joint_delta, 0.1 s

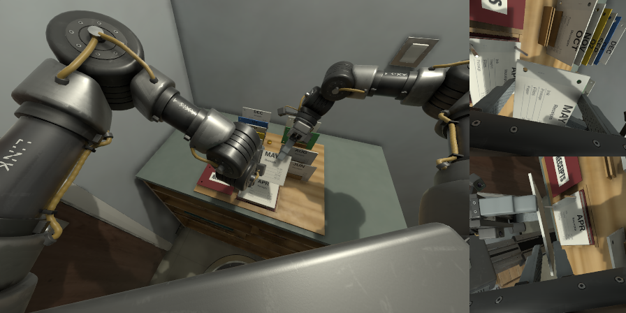R joints 101 50 -109 103 -60 50 99, 430 -232 191, -43 60 -67, 61 -35 -71, 20. L joints 109 -16 -112 117 -57 -41 -83, 432 -150 166, 54 -47 -70, 62 -35 70, 104. Torso joints 801. Base. Camera 125 -14 611, 62 -11 -78, -18 -98 0

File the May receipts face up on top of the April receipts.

R512499495487488510485500 L499501502498501510497490 B500500500
